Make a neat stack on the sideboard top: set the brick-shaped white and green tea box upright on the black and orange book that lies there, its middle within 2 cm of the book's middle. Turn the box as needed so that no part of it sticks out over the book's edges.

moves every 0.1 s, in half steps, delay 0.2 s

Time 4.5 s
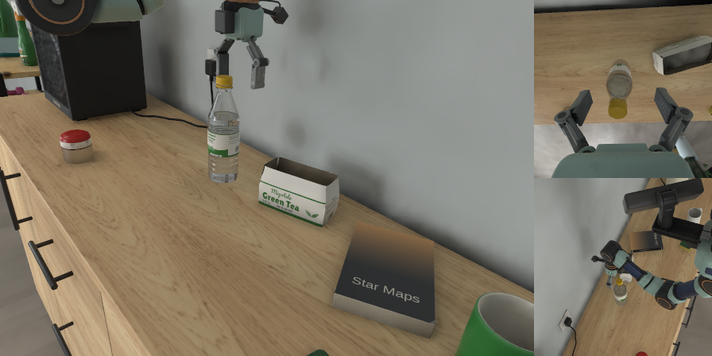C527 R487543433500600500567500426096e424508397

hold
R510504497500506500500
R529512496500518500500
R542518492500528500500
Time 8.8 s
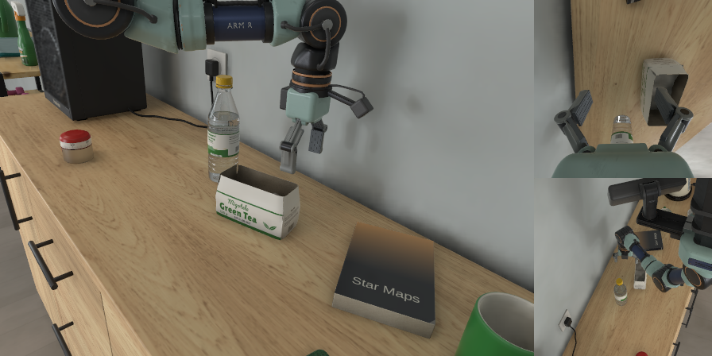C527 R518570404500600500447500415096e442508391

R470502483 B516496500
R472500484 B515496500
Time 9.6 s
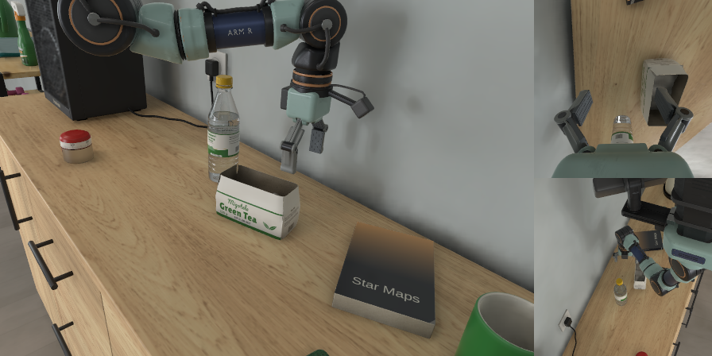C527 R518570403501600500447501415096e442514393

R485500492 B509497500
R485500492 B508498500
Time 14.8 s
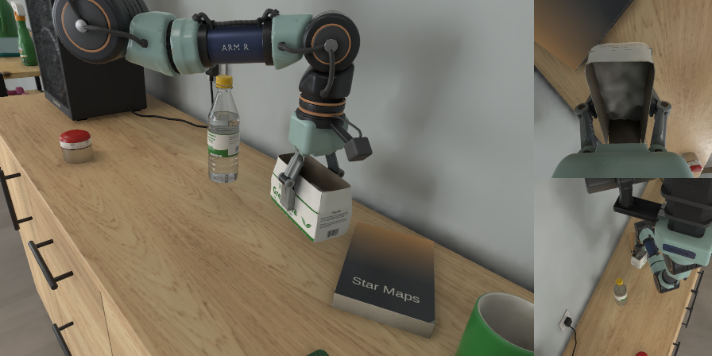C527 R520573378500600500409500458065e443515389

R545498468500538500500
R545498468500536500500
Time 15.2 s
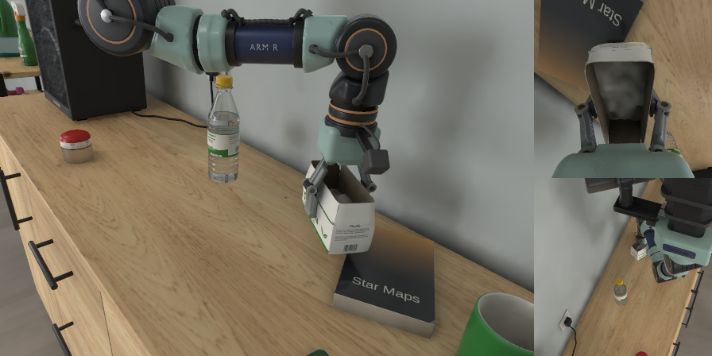C527 R529573371500600501401500485065e453512386

R545498470500538498500
R545500470500536500500
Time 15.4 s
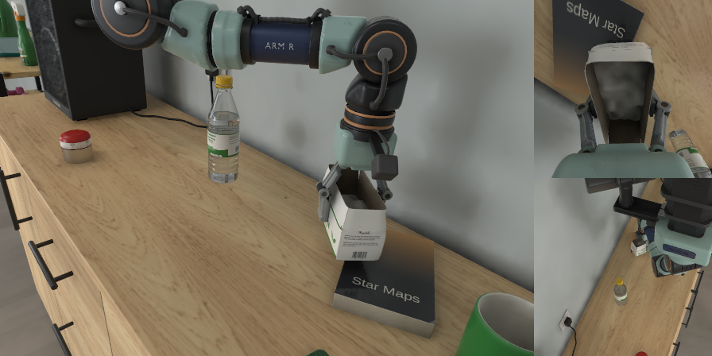C527 R534573368500600500400500498065e459509384

R545502470500536500500
R543508470500536500500
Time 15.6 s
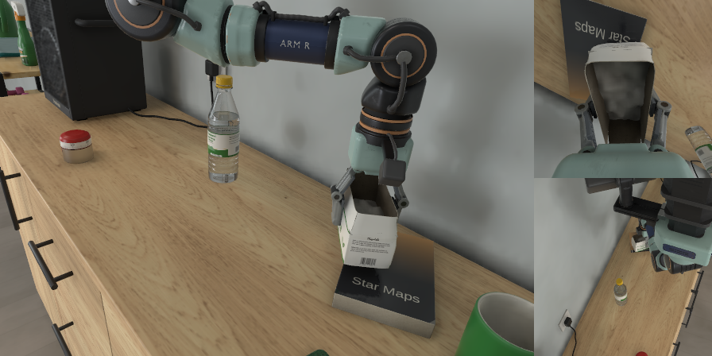C527 R539573365500600501401500512065e464506382

R536520473500528498500
R529526480498516498500
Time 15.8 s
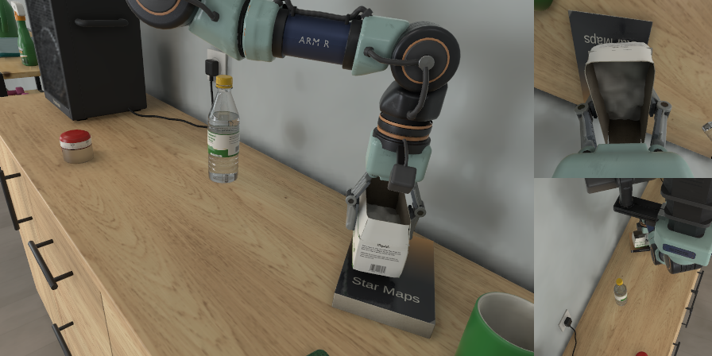C527 R543574361500600501403499526065e470502380

R514524490498506500500
R507518497
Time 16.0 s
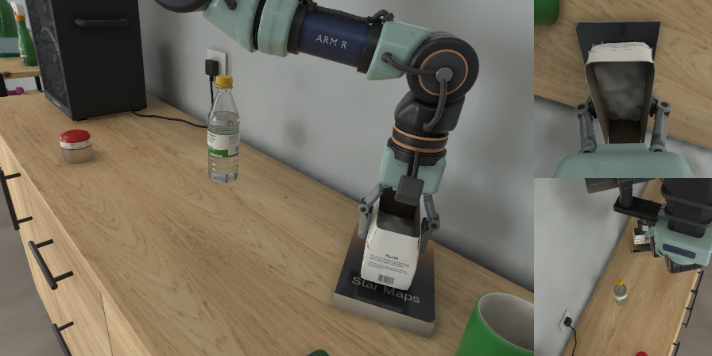C527 R547576359500600501406500535065e475497378

hold
hold
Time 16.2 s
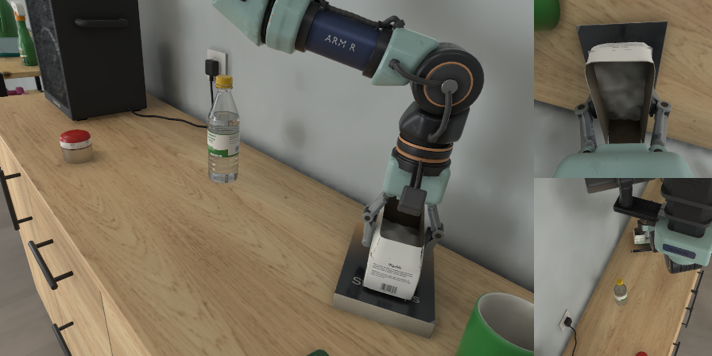C527 R548579358500600500407500536065e479493376

hold
R500502500500500500527
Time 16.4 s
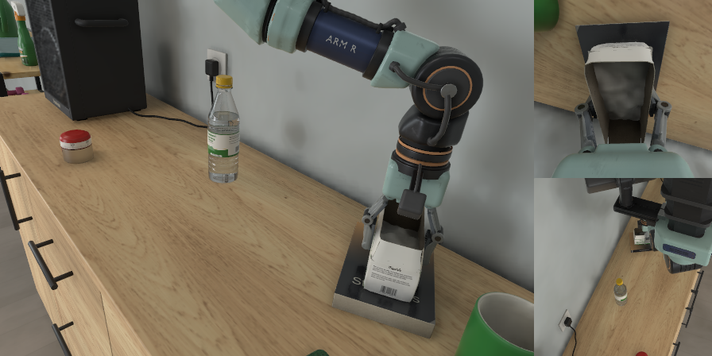C527 R549580358500600500407500536065e480492376

R500498500
R500482500
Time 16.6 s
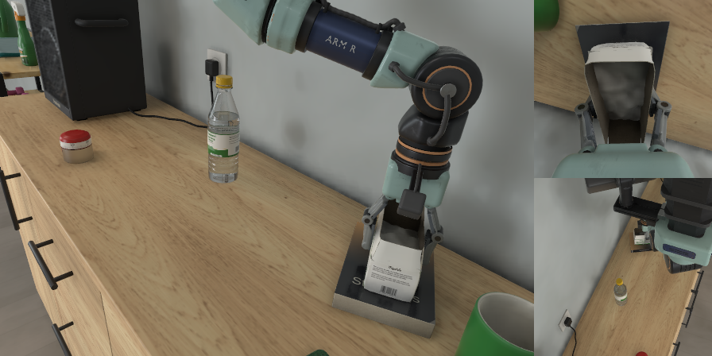C527 R549580358500600500407500536065e480492376

R500460500500500498500
R500436500
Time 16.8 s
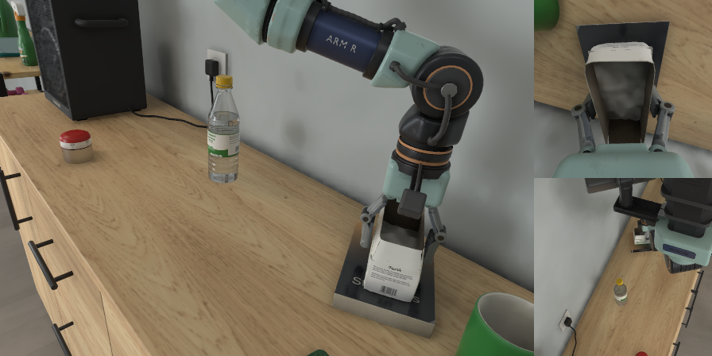C527 R549579358500600500407500536076e480492376

R498420500
R500412500
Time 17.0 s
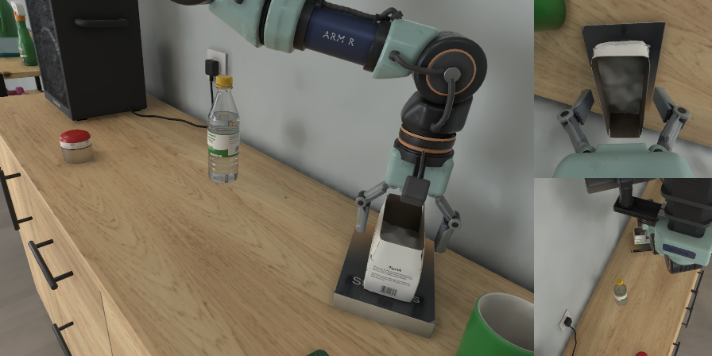C527 R549574358501600500407501536092e478495377

R500410500
R500424500
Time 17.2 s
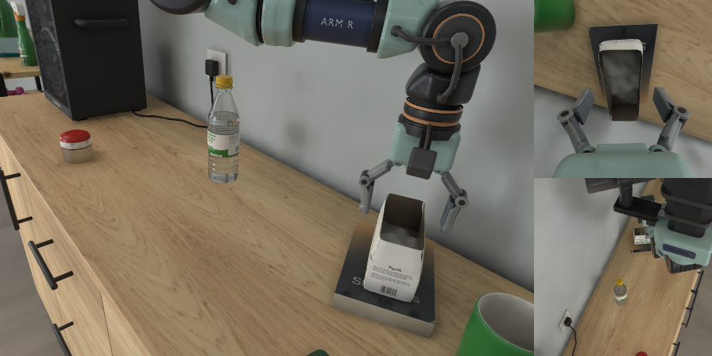C527 R548565358501600500407501536092e475497378

R498444500
R500468500
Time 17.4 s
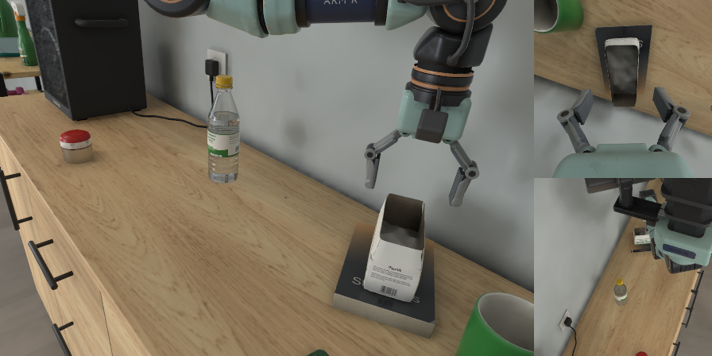C527 R548555358502600500407501536092e474498378

hold
hold
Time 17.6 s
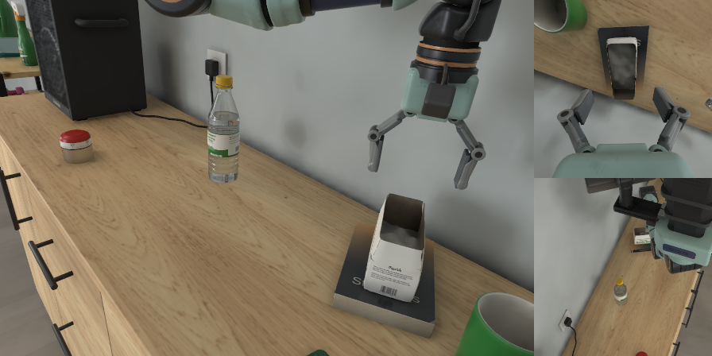C527 R548550358501600500407501536092e474498378

hold
hold
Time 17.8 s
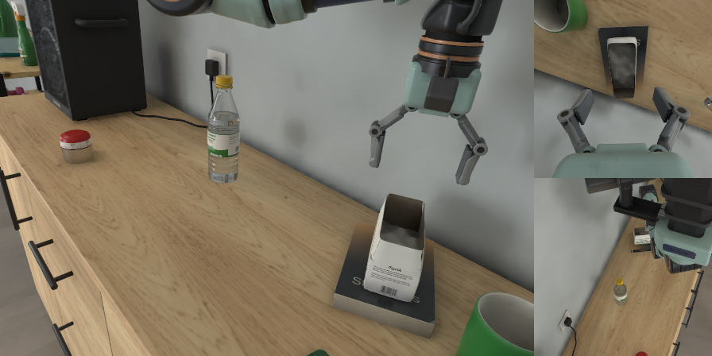C527 R548550358501600500407501536092e474498378

hold
hold
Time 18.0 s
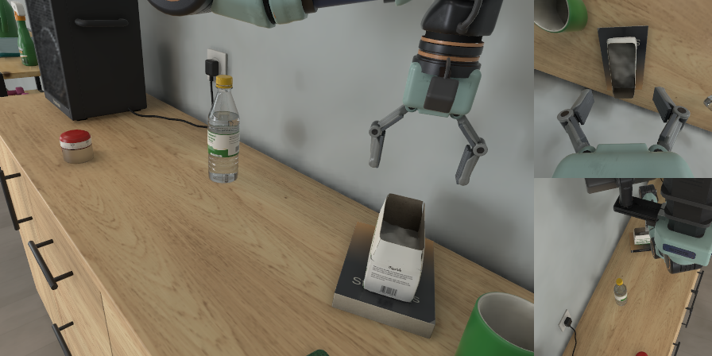C527 R548550358501600500407501536092e474498378

hold
hold
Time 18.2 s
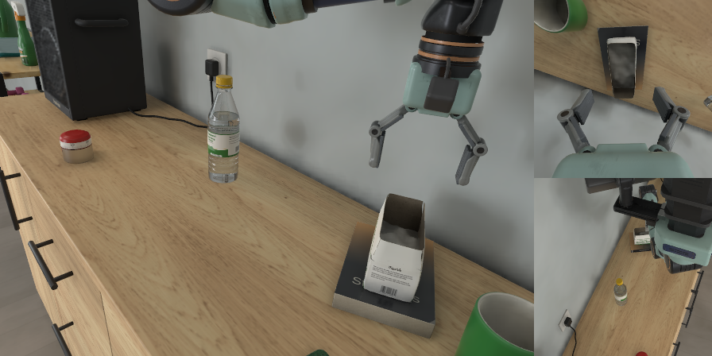C527 R548550358501600500407501536092e474498378

hold
hold
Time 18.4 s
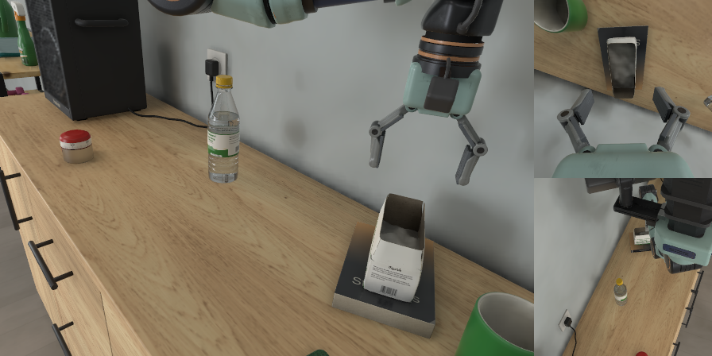C527 R548550358501600500407501536092e474498378

done
